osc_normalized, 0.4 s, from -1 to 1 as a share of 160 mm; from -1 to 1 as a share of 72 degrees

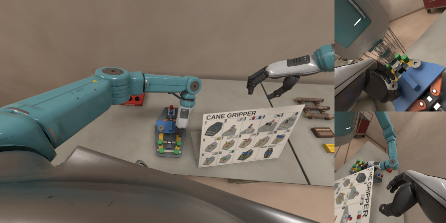R 464 -210 1112, 0 0 -100, 19 98 0, 44, tips 15 17 124, 24 76 125, 7 76 125. L 370 32 877, 0 0 -100, 99 11 0, 27, tips 14 -24 124, 24 -67 125, 7 -67 125. Base. Head 16 57. Camera 111 19 1425, 52 15 -84, 27 -96 0

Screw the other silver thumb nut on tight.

[0.000, 0.000, 0.000, 0.000, 0.000, 0.000, 0.09, 0.000, 0.000, 0.000, 0.000, 0.000, 0.000, 0.000, 0.000, 0.000, 0.002, -0.002, 0.017, 0.001, -0.002, 0.648, 0.28, 0.001, 0.011, 0.000, 0.000, -0.015, -0.001, 0.000, -0.022, -0.001, 0.000, 0.000, 0.000, 0.000, 0.000]
